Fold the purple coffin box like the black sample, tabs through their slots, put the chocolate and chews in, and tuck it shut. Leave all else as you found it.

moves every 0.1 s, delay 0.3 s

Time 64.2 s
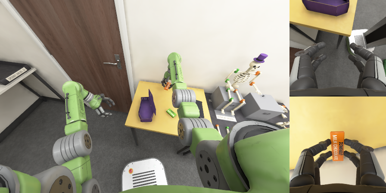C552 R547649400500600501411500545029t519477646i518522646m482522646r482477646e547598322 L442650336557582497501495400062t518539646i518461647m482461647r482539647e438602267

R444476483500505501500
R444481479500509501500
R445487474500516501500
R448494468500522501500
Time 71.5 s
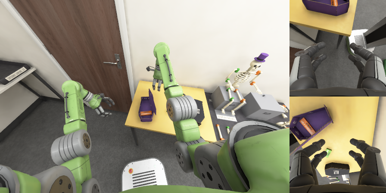C552 R530628373503600502540497592063t519460646i518540647m482540647r482461646e540587301 L442649336558582497501495400062t518539646i518461647m482461647r482539647e438600267

R530534463501515501500
R527537459499515501500
R522538458499514501500
R517536460499512501500
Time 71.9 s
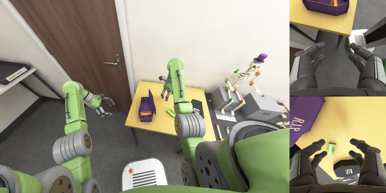C552 R547643360502600502563498578064t519460646i518540647m482540647r482461646e549598287 L442650336558582497501495400062t518539646i518461647m482461647r482539647e438602267

R509522474499507500500
R503507491499503500500
hold
Re500520506
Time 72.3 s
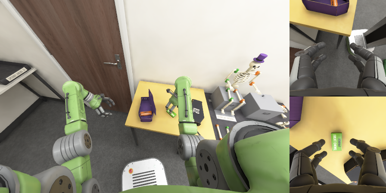C552 R556658344500600501577500564064t519460646i518540647m482540647r482461646e552612270 L442650336558582497501495400062t518539646i518461647m482461647r482539647e438602268

hold
R500499498
R500506498500499500500e500508500 Le500499501
R499517498500498500500
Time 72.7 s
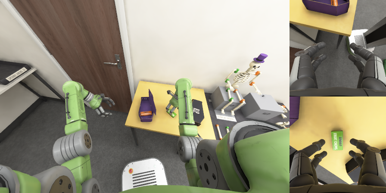C552 R556659343500600500578500563064t519460646i518540647m482540647r482461646e552612268 L442650336558582497501495400062t518539646i518461647m482461647r482539647e438602267

R499522499
R500518500
R500515499
R500514499
